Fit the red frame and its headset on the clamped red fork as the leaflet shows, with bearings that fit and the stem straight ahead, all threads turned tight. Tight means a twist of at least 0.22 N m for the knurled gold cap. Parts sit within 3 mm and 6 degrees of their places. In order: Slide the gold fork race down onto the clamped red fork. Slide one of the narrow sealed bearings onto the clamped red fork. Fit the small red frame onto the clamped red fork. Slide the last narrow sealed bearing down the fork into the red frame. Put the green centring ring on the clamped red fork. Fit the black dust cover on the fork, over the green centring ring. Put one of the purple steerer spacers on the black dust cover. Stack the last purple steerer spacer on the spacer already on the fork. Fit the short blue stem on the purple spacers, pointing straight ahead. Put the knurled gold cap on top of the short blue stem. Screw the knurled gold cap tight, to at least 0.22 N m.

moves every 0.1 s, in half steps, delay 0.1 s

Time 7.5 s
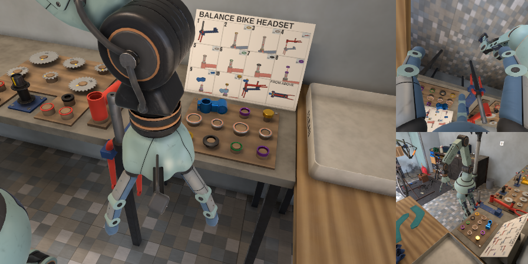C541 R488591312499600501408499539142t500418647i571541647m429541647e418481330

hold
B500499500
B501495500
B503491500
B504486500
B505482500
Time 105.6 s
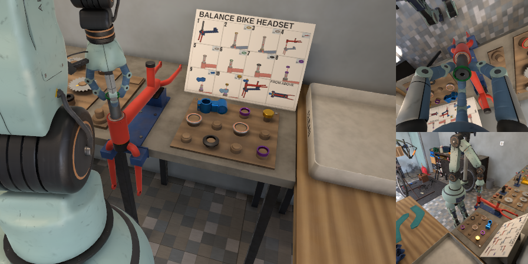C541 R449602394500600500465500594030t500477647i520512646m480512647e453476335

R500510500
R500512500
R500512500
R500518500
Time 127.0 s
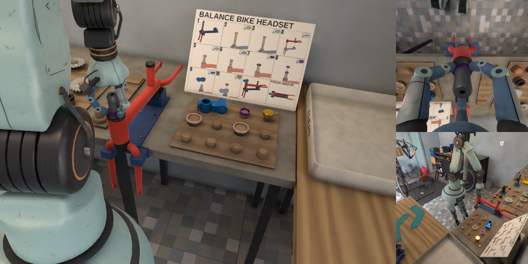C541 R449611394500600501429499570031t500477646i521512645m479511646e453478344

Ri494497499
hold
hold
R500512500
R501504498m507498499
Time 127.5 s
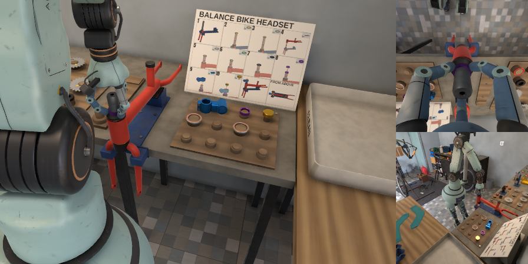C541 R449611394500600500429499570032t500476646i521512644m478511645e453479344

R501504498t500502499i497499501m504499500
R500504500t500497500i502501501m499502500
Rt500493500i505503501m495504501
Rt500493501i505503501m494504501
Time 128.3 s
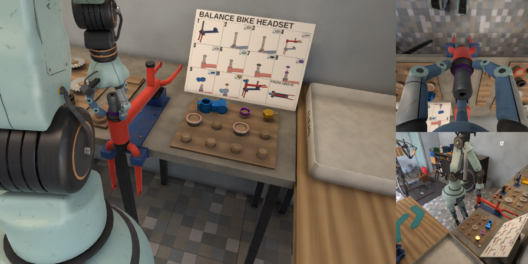C541 R449612394500600500429500570046t500469647i527516647m473515647e453479344

hold
R500480500
R502458501
R501430498
R503410499t500499500i501500500m499501500
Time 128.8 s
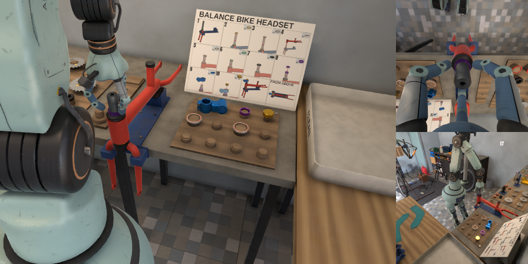C541 R449603394500600500429500570046t500469647i527516647m473515647e453476335

R511418504
R527440513
R557466530
R585488543
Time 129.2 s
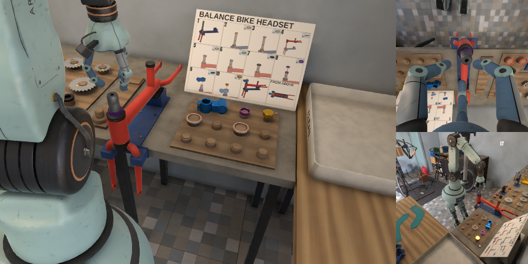C541 R454589396500600500428499570048t500468647i528516647m472516647e453475327

R597510550
R602524553
R602532553
R601536551
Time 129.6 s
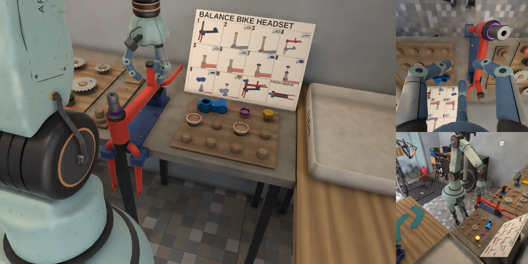C541 R478593408499600500428499570048t500468647i528516647m472516647e458478342

R601540551
R599544550
R599548550
R597548550
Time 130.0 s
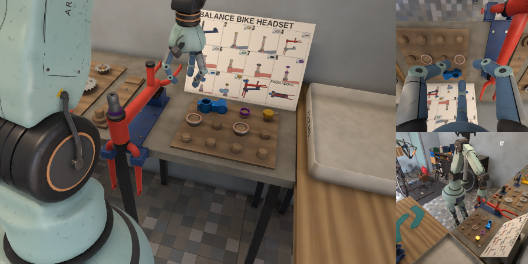C541 R500601419499600500428499570048t500468647i528516647m472516647e469487357

R597550552
R595554551
R595556549
R593558548501502498500
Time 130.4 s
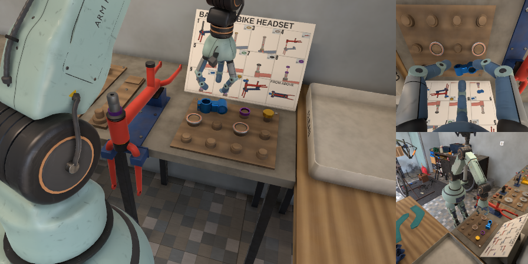C541 R518611428499600500429499570048t500468647i528516647m472516647e479496368

R590560547
R585562543
R570562536
R550556527
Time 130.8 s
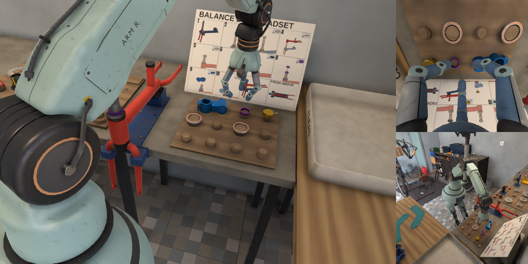C541 R540625438498600500429499570048t500468647i528516647m472516647e494518380

R527544515
R509532505
R499518502
R499506502501500498500
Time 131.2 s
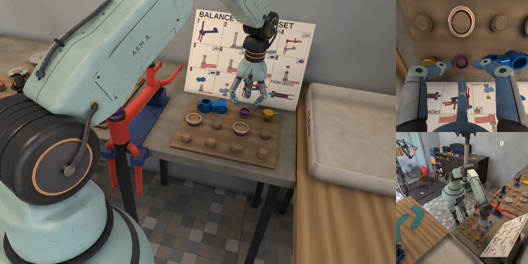C541 R543632440499600500429499570048t500468647i528516647m472516647e497524382

R500502500
hold
hold
hold
R499514502
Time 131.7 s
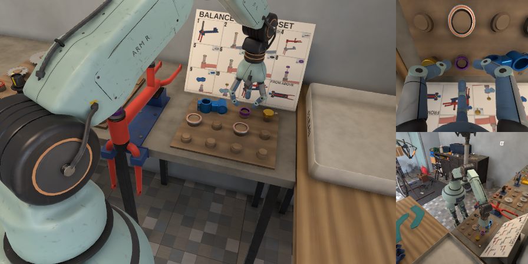C541 R543632440500600500429500570048t500468647i528516647m472516647e497524382

R499528504
R501536504
R501534503
R500530500
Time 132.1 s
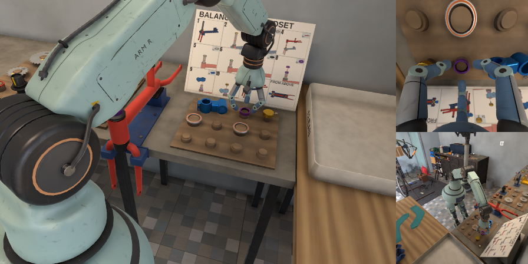C541 R543639441500600500429500570048t500468647i528516647m472516647e499528384

R500522500
R500512500
hold
hold
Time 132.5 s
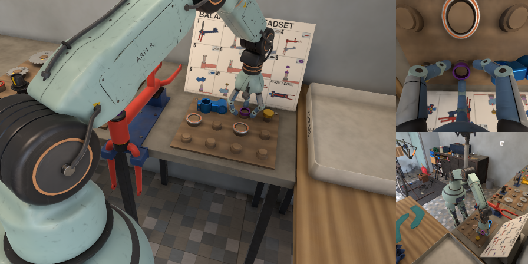C541 R543642441500600500429500570048t500468647i528516647m472516647e499530385

Rt500505500i495498500m504497500
hold
Rt500505500i495497500m504497500
Rt500505500i495497500m504498500
Rt500505500m504498500
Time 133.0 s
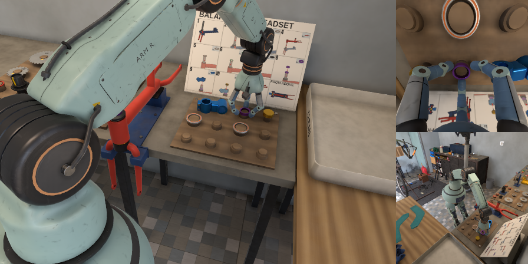C541 R543642441500600500429500570036t500474647i522513647m477513647e499530385

Rt500502499i497498499m503499499
Rt500505498i492496497m508495497
R500502500t500509496i487493494m513492494
Rt500510496i487492494m513492494
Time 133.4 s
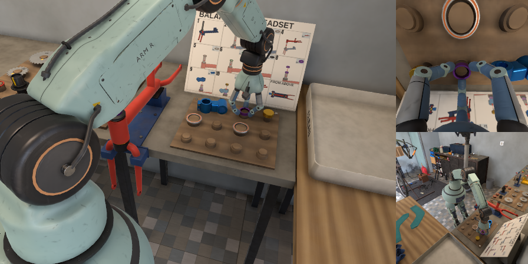C541 R543642441500600500429500570031t500476646i520511646m479512646e499530385

R500500500i488493494
hold
hold
R500482500
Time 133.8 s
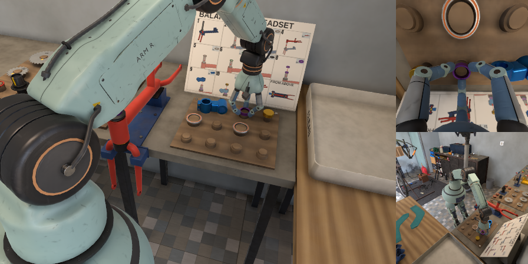C541 R543642441500600500429500570030t500477646i519511646m479512646e499530385

R497460497
R480436489
R462420481
R441420469
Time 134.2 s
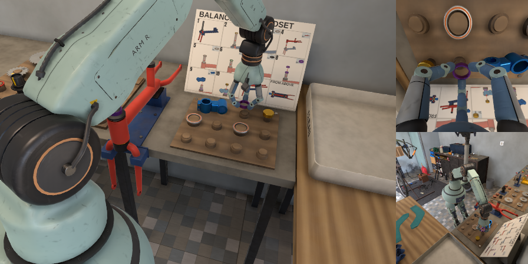C541 R540632439500600500429500570030t500477646i519511646m479512646e497524383

R425426460
R413430456
R410438453
R408444454
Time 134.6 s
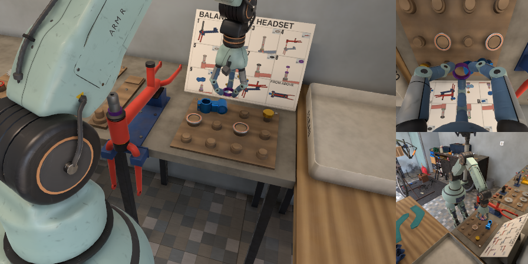C541 R521614429500600501429500571030t500477646i519511646m479512646e482500371

R407446452
R407450452
R405452451
R403454450
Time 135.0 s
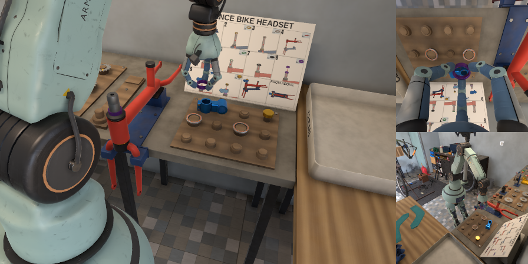C541 R500603419501600501429500571030t500477646i519511646m479512646e469487358

R403456450499498502500
R401458450
R401460450
R401464450
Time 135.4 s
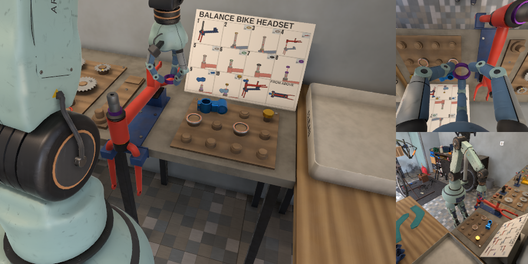C541 R478594408501600501429500570030t500477646i519511646m479512646e458478342

R399466449
R399470449
R405478451
R420490461
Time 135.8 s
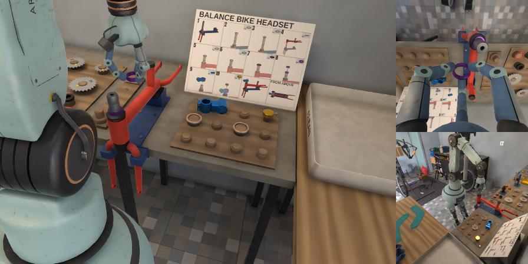C541 R456588397501600501429500570030t500477646i519511646m479512646e453475326

R444504473
R468516487
R489522496t500510496i489493495m512492494
R497516501
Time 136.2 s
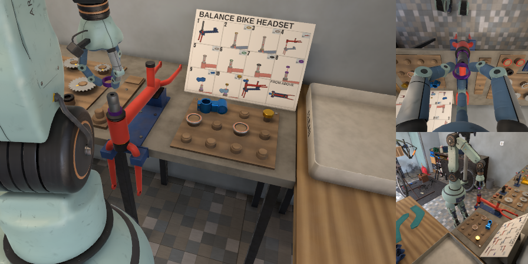C541 R449590394501600500428500570030t500477646i519511646m479512646e453475325

hold
hold
hold
R501514503
R501528504
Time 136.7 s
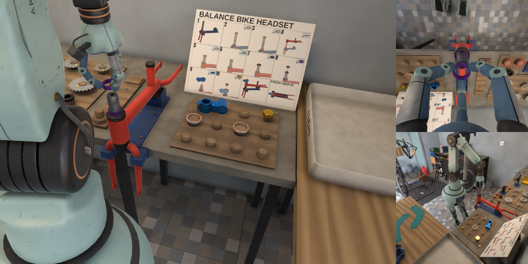C541 R449591394500600500429500570030t500476646i519511646m479511646e453475327

R499530504
R499528502501500503500
R500526500
R501528498
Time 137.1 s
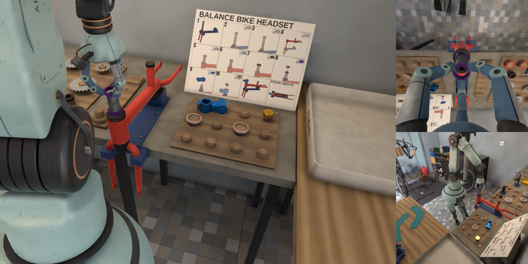C541 R449598394499600500429499570030t500476646i519511646m479511646e453476332

R500536500
R499542502
R499536502
R500524500
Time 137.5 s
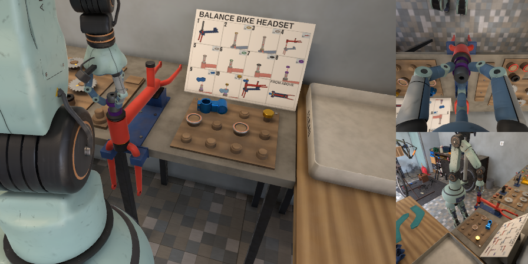C541 R449605394499600500429499570030t500476646i519511646m479511646e453477337

R500512500
hold
hold
Rt500508497i492495496m509494496
Rt500503499i497498499m503498499
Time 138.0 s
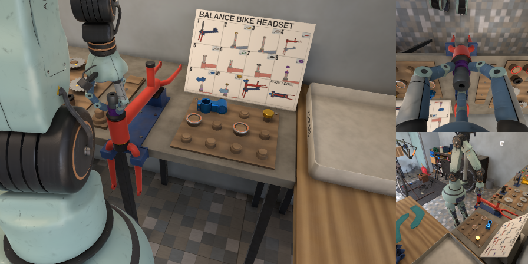C541 R449608394499600500429499570030t500476646i519510646m479511646e453478340

Rt500499500i501501500m499501500
Rt500497500i502502500m497502500
Rt500495500i504502500m496502500
Rt500494500i506504500m496503500
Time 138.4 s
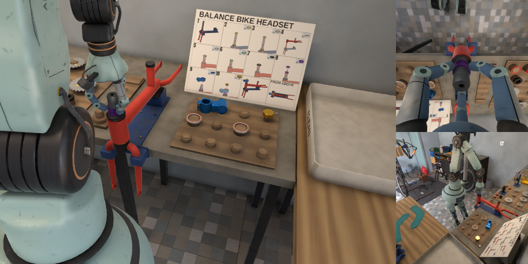C541 R449608394499600500429499570035t500474646i521512646m477513646e453478340

Rt500496500
Rt500499500
hold
hold
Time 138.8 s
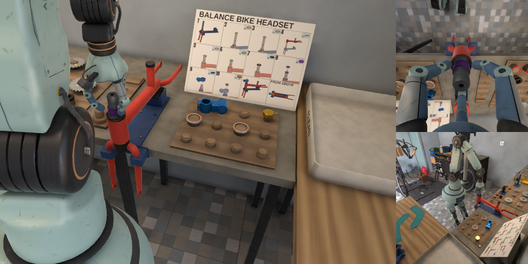C541 R449608394499600500429499570045t500469646i527515646m473515646e453478340

R500484500
R500462500t500493500i505503500m494504500
R500438500t500492500i507504500m493504500
R504428501
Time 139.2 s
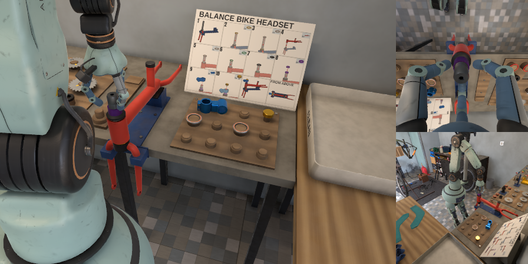C541 R449600394499600501429499570055t500464646i531518646m469518646e453476333

R516440514501502498500
R532462530
R554490552498504499500
R573514567498506499500
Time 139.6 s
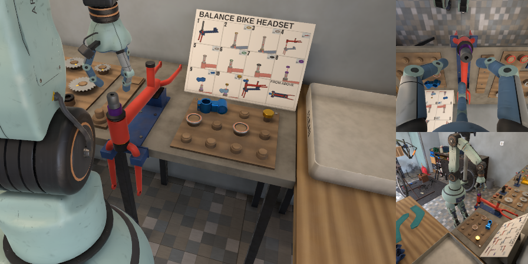C541 R454591399500600501429499571061t500462646i534519646m467519646e453475329

R579528573500510500500
R580536576501512498500
R579540573501512498500
R577544572501514498500
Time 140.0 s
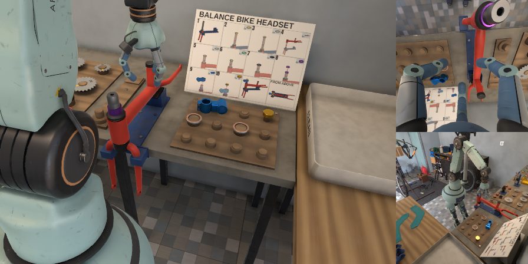C541 R473598416499600500436500577061t500461646i534519646m466519646e459482351

R577548572501516498500
R576550570501516498500
R578554570503516497500
R576556570503514497500
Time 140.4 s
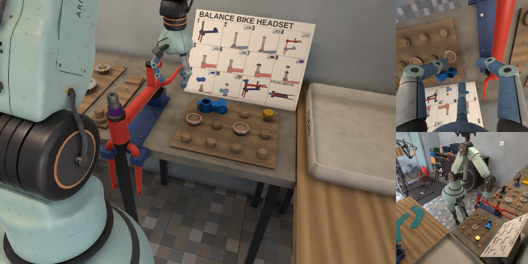C541 R491609432500600499445500584061t500461646i534519646m466519646e468493368

R573558567501512498500
R569562563501510498500
R554562552503506499500
R538556538503504499500
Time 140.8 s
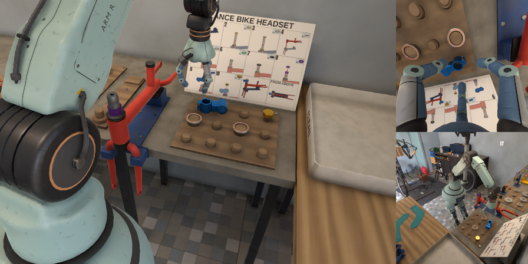C541 R506622445500600499452501588061t500461646i534519646m466519646e477508381

R520544522
R506530506
R500518500
hold
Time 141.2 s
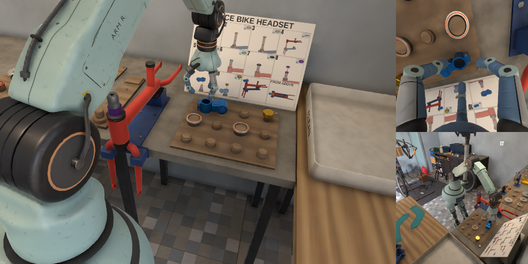C541 R508629447500600500452500588061t500461646i534519646m466519646e480513385

hold
hold
hold
R502516501
R503532499500502500500
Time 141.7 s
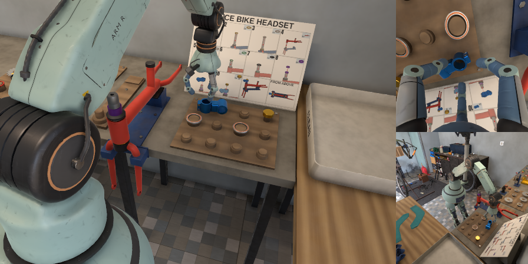C541 R508631447501600500452500588061t500461646i534519646m466519646e480514386

R503540499
R502540501
R502534501
R500528500
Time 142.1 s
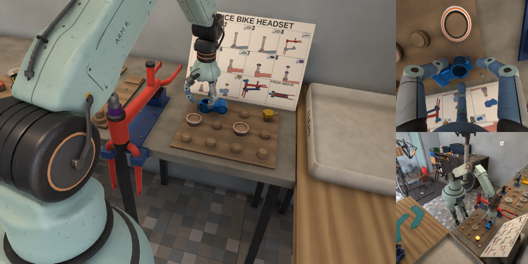C541 R509639447500600500453501588061t500461646i534519646m466519646e481519389

R500514500
hold
hold
Rt500504500i496498500m504498500
hold
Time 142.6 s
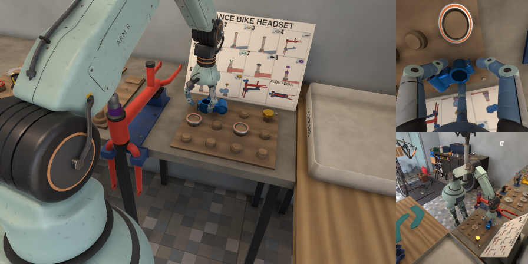C541 R509641447501600500453500588061t500462646i534519646m467519646e481520389

Rt500504500i496498500
Rt500504500i496498500m504498500
Rt500504500i496498500
Rt500504500i496498500m503498500
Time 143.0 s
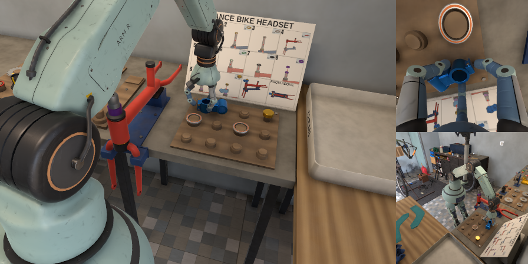C541 R509641447501600500453500588050t500467646i529517646m471517646e481520389

Rt500504500i496498500m503498500
Rt500504500i496498500m503498500
Rt500504500i501500500m503498500
Rt500500501i499500500m500500501
Rt500507497i489494496m510494496
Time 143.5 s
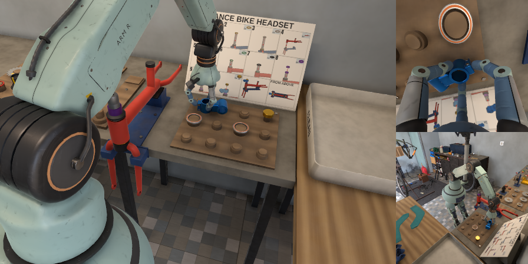C541 R509641447501600500453500588043t500472647i526515647m474515647e481520389

Rt500516493i479488490m520488490
Rt500521490i474484486m526485485
Ri476485487m525485486
hold
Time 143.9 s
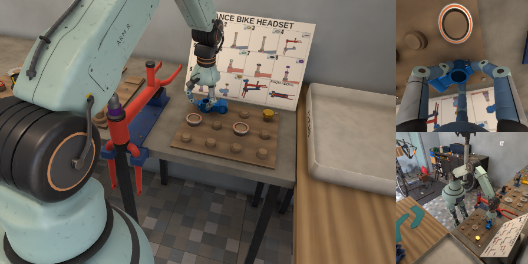C541 R509641447500600500453500588037t500474646i523513645m476514645e481520389

Ri476486488
hold
R500496500
R500480500
R497458497500502500500
R485428487502510501500
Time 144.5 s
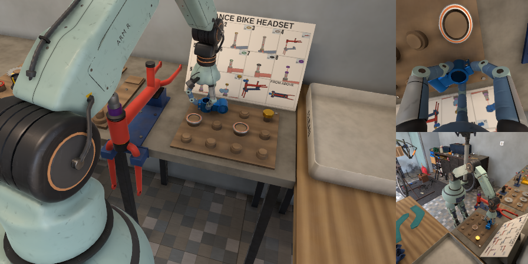C541 R509638447500600500453500588037t500474646i523513646m476514645e481517387

R470406475500520500500
R453404459500532500500i477487488m524484487
R438414445500544500500
R430420438500558500500
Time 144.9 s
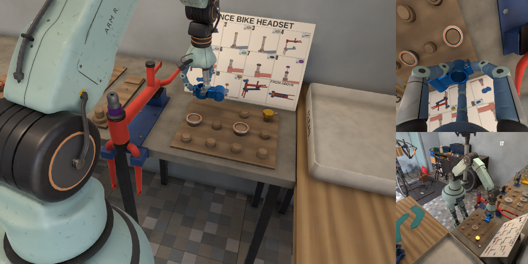C541 R501619440501600501471499596037t500474646i523513645m476514646e473500376

R427426435499570502500
R425432435499578502500
R425438435499584502500
R423442434499586502500
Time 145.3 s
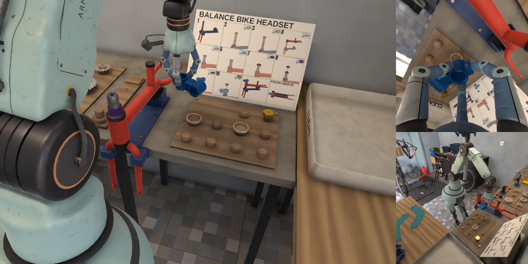C541 R485603427501600501525499597037t500474646i522513645m476514646e462486359

R423444434499584502500m524483486
R420446431499578502500
R419448428499570504500
R417450428499558504500
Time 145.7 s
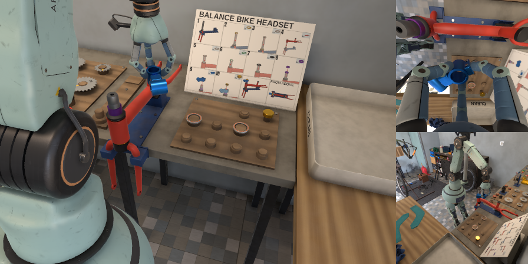C541 R467591412501600500576499566037t500474646i522514645m476514646e455477339

R419458428497544501500
R433472442497530501500
R449488457499518502500
R472506478499512502500
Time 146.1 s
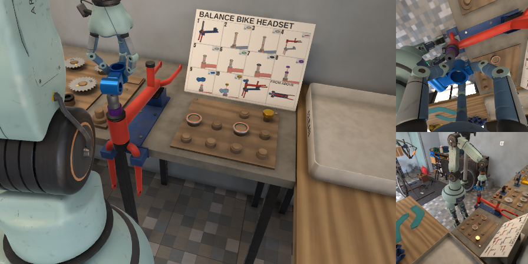C541 R451584398501600500591499540037t500474646i522514645m476514646e453475324

R490518492
R497514501
R500506500499502502500i478486488
hold
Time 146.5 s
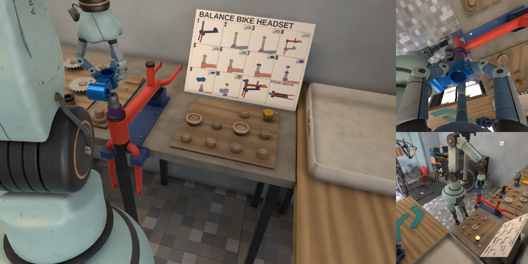C541 R449586397500600500593500537037t500474646i522514645m476514646e453475325

hold
R502510501497496501500
R504522501497494503500
R503524503
